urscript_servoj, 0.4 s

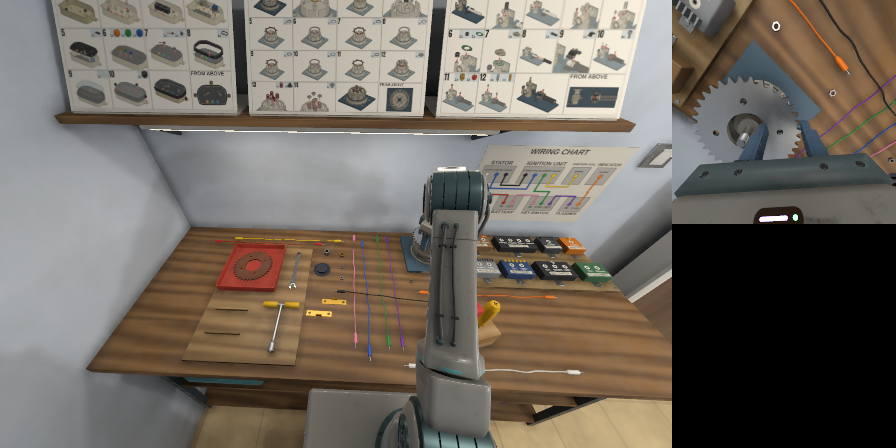R joints 6 49 -15 78 14 54 -73, 652 -161 112, 0 0 -100, -75 66 0, 46. Torso joints 590. Base. Head 2 41. Camera 9 153 760, 75 3 -66, 4 -100 0
servoj([0.1048, 0.8625, -0.2631, 1.3623, 0.2400, 0.9497, -1.2688])
rq_move(148)
set_torso([0.590])
set_base([0.000, 0.000, 0.0000])
set_head([0.0399, 0.7190])

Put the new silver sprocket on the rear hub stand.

servoj([0.1024, 0.8611, -0.2627, 1.3789, 0.2389, 0.9252, -1.2685])
rq_move(171)
set_base([0.000, 0.000, 0.0001])
